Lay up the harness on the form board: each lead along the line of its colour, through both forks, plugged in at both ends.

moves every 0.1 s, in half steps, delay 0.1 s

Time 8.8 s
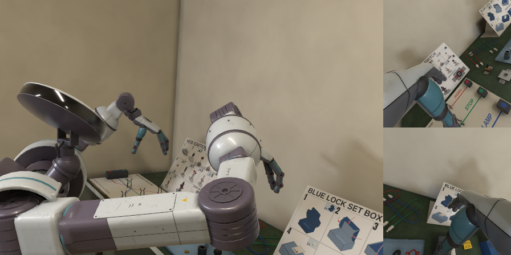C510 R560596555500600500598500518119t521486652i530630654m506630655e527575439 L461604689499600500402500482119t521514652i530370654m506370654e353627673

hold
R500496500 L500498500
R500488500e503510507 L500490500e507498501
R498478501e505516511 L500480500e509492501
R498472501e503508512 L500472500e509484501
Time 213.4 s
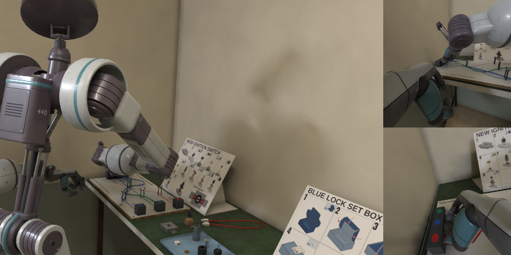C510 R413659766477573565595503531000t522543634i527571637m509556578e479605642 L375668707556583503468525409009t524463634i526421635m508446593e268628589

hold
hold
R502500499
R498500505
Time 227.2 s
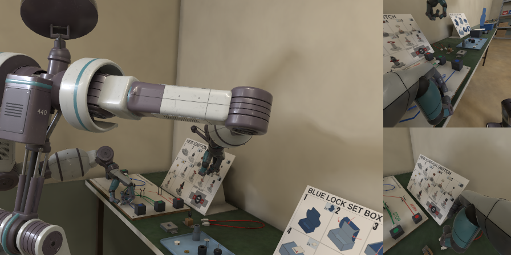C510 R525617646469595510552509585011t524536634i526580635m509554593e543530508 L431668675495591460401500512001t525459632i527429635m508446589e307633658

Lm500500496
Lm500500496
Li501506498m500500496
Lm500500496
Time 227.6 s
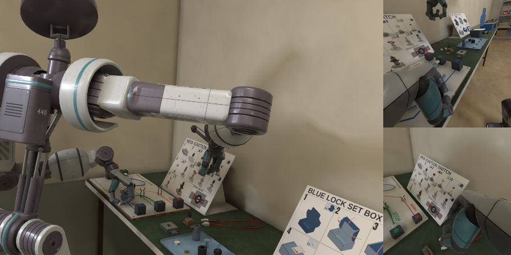C510 R525617646469595510552509585011t524536634i526580635m509554593e543530508 L431668675495591460401500512001t525458632i527429635m508446584e307633658

hold
Lt500494499m500500496
hold
hold
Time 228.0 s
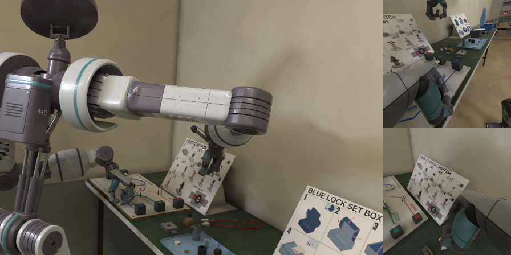C510 R525617646469595510552509585011t524536634i526580635m509554593e543530508 L431668675495591460401500512000t525458632i527429635m508446580e307633658

L501496497500496500500t501489496i502510494m500498500
L504488494500494500500t501484493i503516491
L506486493500492500500i503515491m500499500
L508490492499490498500t501489495i502511493m500499498
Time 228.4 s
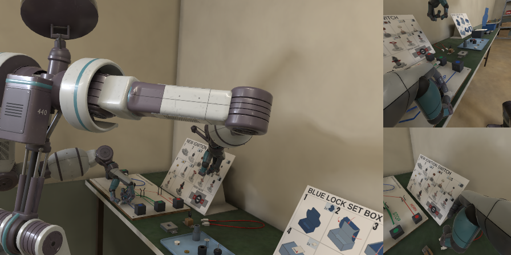C510 R525617646469595510552509585011t524536634i526580635m509554593e543530508 L432666674497591460400500508000t525457632i528429636m508444580e306633657

L508494492499490498500t501494498i500508496
L508494494500488500500
L509494496500488500500
L508496494500488500500t501493497
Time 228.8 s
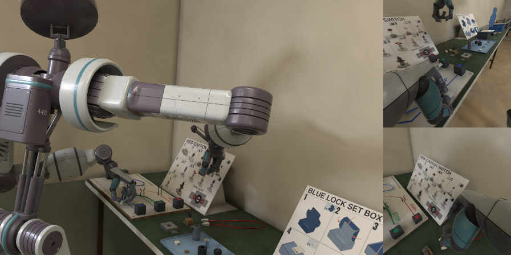C510 R525617646469595510552509585011t524536634i526580635m509554593e543530508 L434664672501591459400500498001t525458633i527429636m508443578e305635654

L510498493500488500500
L510498493500488500500
L510496493500486500500
L510498493500486500500
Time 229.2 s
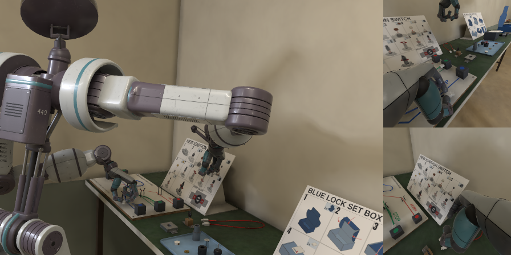C510 R525617646469595510552509585011t524536634i526580635m509554593e543530508 L436664671504591459401500490001t525458633i527429636m508443578e305636651

L511498491500486500500
L511498491500484500500
L510498493500484500500
L510498493500486500500
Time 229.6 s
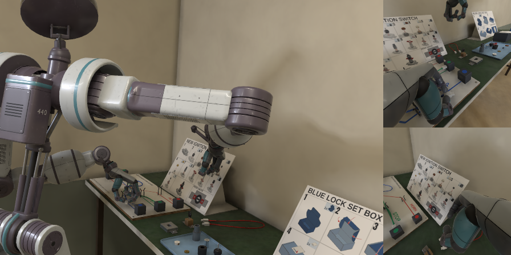C510 R525617646469595510552509585011t524536634i526580635m509554593e543530508 L439663670509591460402500478001t525458633i527429636m508443578e306638647

L510498493502486499500m500501501
L512500493502484499500
L512500493500484500500i502509495
L510498493500484500500t502490496i502510494
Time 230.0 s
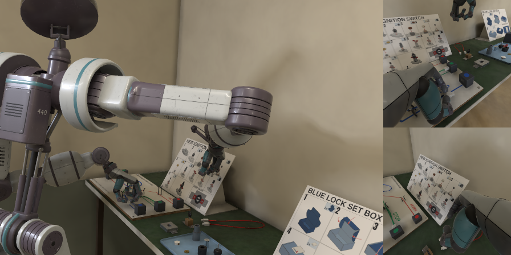C510 R525617646469595510552509585011t524536634i526580635m509554593e543530508 L442663668514591462406500466001t525458633i527429636m508444579e306640642

L510498493500484500500t502491496
L510500493500484500500t501492497i501509495
L510500493500484500500t501490496i502510494
L510498493500484500500t502488495i503512493
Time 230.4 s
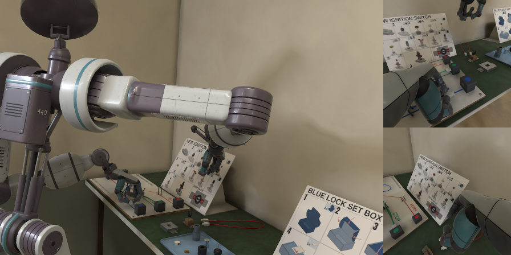C510 R525617646469595510552509585011t524536634i526580635m509554593e543530508 L444663667519591463411500455001t524458633i527429636m508444579e308643636

L510500493500484500500t502487494i503514492
L512500493501486502500t503485493i503515491
L511500491501486502500t502483492i502517490
L510500489502488499500t502484492
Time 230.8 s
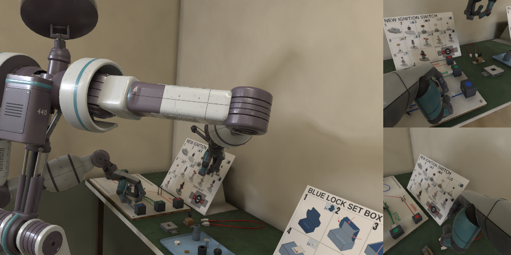C510 R525617646469595510552509585011t524536634i526580635m509554593e543530508 L446663666522591465416500446000t525457633i531429636m508444579e310645630

L513502486502490499500t502484493
L513502484500492500500t503483492i501518489
L508502488
Lt504484492i502517490
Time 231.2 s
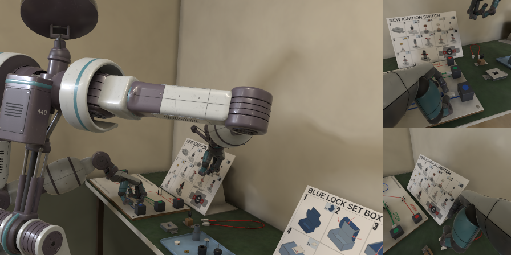C510 R525617646469595510552509585011t524536634i526580635m509554593e543530508 L449663663524591467419500442000t524457633i527429636m508444579e312646624

Lt504488494i503513492m500499499
Lt503492496i502509495
hold
Lt502492497
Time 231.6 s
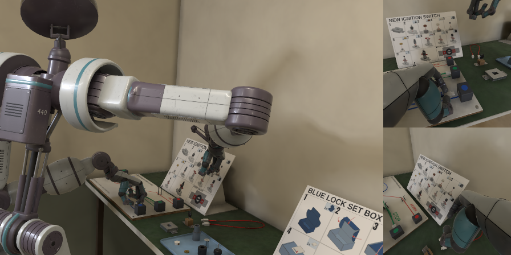C510 R525617646469595510552509585011t524536634i526580635m509554593e543530508 L449663663524591467419500442001t525458633i527429636m508444578e313646624

hold
hold
L503500497
L506502493500504500500
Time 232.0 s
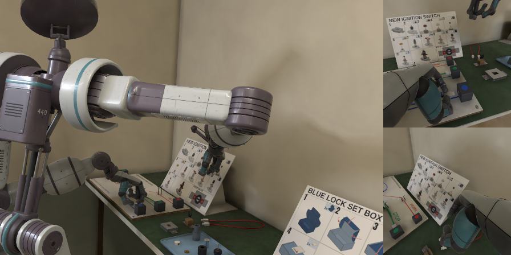C510 R525617646469595510552509585011t524536634i526580635m509554593e543530508 L449663663524591467419500442001t525458633i527429636m508443578e313647624

L507502491
L508500492500504500500
L506500493500502500500
L501500497
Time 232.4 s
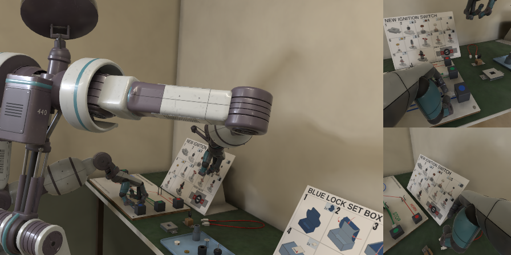C510 R525617646469595510552509585011t524536634i526580635m509554593e543530508 L450663661523591466417500444001t525458633i527429636m508443578e314647625

hold
hold
hold
L501500497500498500500
L499500494
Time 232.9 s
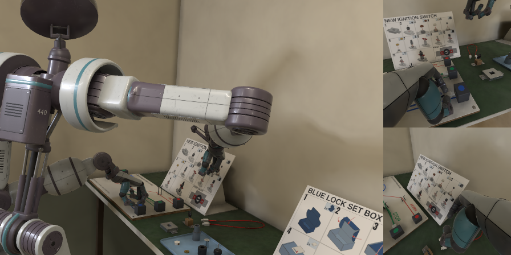C510 R525617646469595510552509585011t524536634i526580635m509554593e543530508 L450663661523591466418500443001t525458633i527429636m508443578e314647625

L501500493500498500500
L504500494
L504500494503500497500
L501500493504500494500t502490496i502510495m500501501
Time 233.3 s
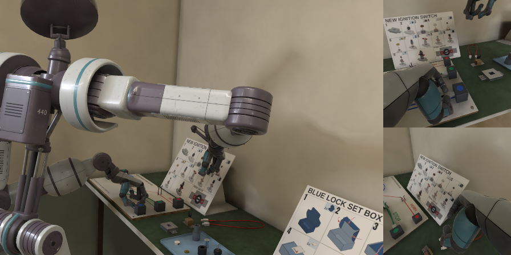C510 R525617646469595510552509585011t524536634i526580635m509554593e543530508 L451663660524591467418501443001t525458633i527429636m508443578e314647623

L501500493507500491500t503489495i502511494
L501500493507500491500t503487494i502513492
L501500491t503485493i502515491
L503500492498500501500t503483492i503516490
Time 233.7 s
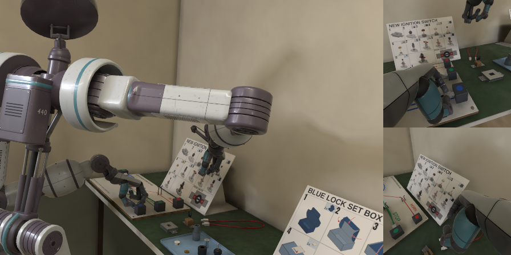C510 R525617646469595509552509585011t524536634i526580635m509554593e543530508 L451663660529591470418508443001t525458633i527429636m508444579e311647620

L506500493493500509500t504482491i504518489
L508500492489500516500
L508500492490502517500t504483492i499519489
L506500493492502517500i503519489
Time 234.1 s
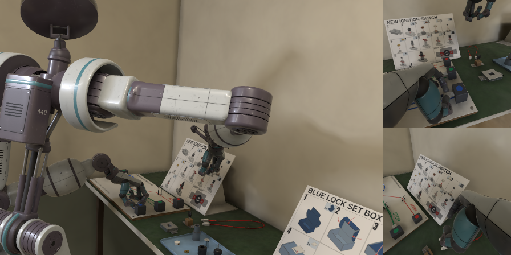C510 R525617646469595509552509585011t524536634i526580635m509554593e543530508 L451663659521591465418497442000t523457632i527429636m508444579e316647624

L504500494
L504500494500500500500
L501502493506500493500
L501502493508500488500
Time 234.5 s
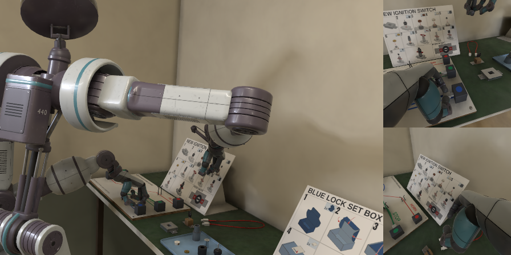C510 R525617646469595509552509585011t524536634i526580635m509554593e543530508 L451663659520591465418496443000t523457633i527428636m508444579e316647625

L501502493505500491500
hold
hold
hold
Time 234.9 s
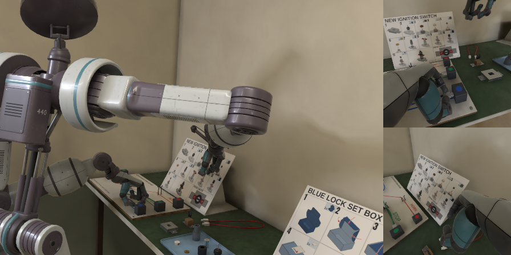C510 R525617646469595509552509585011t524536634i526580635m509554593e543530508 L451663659524591466418500443000t523457633i527428636m508444579e314647623

hold
L502502495506500493500
L501502493510500487500
L499502494510500487500t507482491
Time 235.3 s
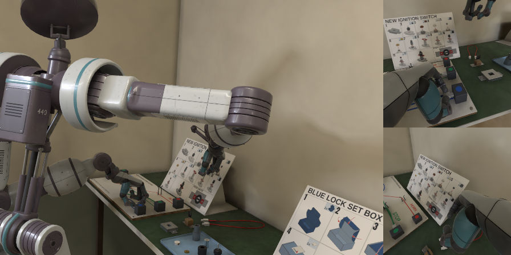C510 R525617646469595509552509585011t524536634i526580635m509554593e543530508 L451663659527591468418504443000t523457633i527428636m508444579e312647621

L499502494508500488500
hold
hold
L504502494497500508500
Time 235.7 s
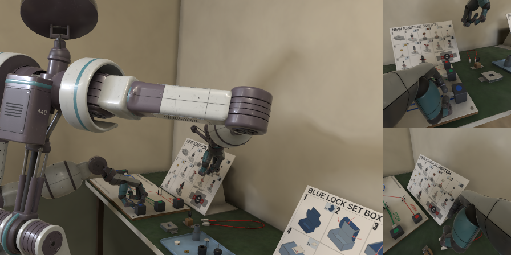C510 R525617646469595510552509585011t524536634i526580635m509554593e543530508 L451663659533590472419512443000t523457633i527428636m508444579e309646619

L505502496492500517500
L507500495487500521500
L507500495487500521500
L507502495488502518500
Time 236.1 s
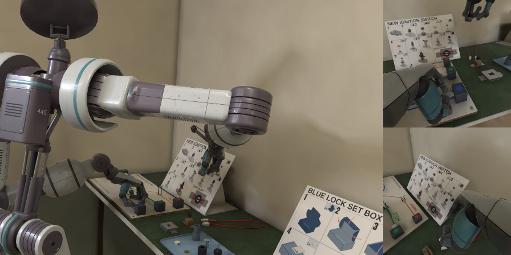C510 R525617646469595509552509585011t524536634i526580635m509554593e543530508 L451663659523591466418499442000t523457633i527429636m508444579e316647624

L506502493489502516500
L504502494494500511500
L504502494500500504500
L503502492505500496500
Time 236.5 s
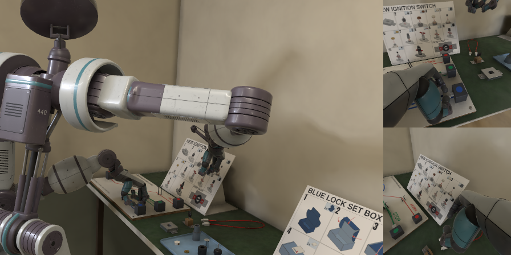C510 R525617646469595509552509585011t524536634i526580635m509554593e543530508 L451663659515591461419488443000t523457633i527429636m508444579e320647627

L501502493508500488500
L501502493510500487500
L501500493508500488500
hold
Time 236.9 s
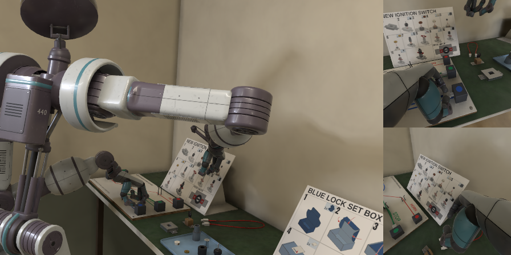C510 R525617646469595510552509585011t524536634i526580635m509554593e543530508 L451663659523591466418499442000t524457633i527428636m508444579e315647624

hold
L501502493502500499500t507482492
hold
hold
